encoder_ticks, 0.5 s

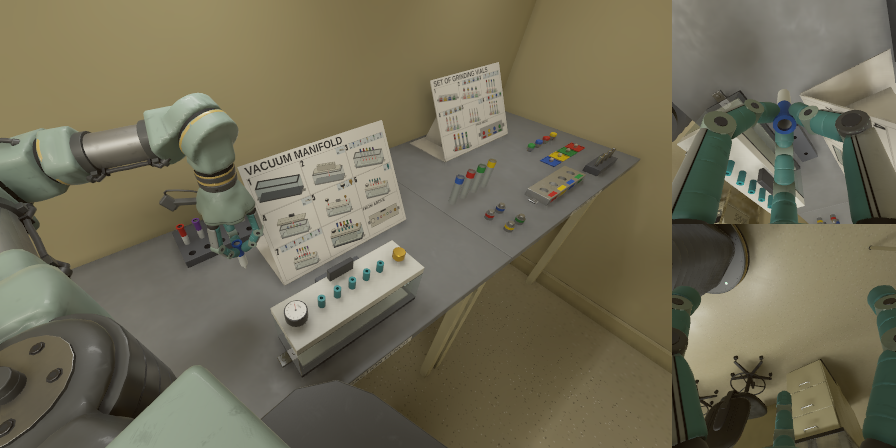R joints 162 66 -128 102 -122 152 -129, 333 -430 441, 0 0 -100, 14 -99 0, 142, tips 0 -84 145, 73 42 146, -72 42 146. L joints 93 90 -86 129 -126 118 71, 307 430 191, 0 1 -100, 32 95 1, 8, tips 0 13 145, 11 -6 145, -9 -5 145. Torso joints 420. Base. Head 35 42. Camera 91 48 612, 60 43 -68, 58 -82 0
3896,2804,591,3206,658,3775,583,142,0,-84,145,73,42,146,-72,42,146,3104,3068,1074,3519,618,3389,2861,8,0,13,145,11,-6,145,-9,-5,145,420,0,0,2048,2449,2530

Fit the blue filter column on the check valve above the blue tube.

3898,2805,591,3206,657,3776,583,142,0,-84,145,73,42,145,-72,41,146,3167,2834,1066,3626,696,3381,3210,10,0,-8,132,-12,12,126,12,8,129,420,0,0,2048,2450,2530
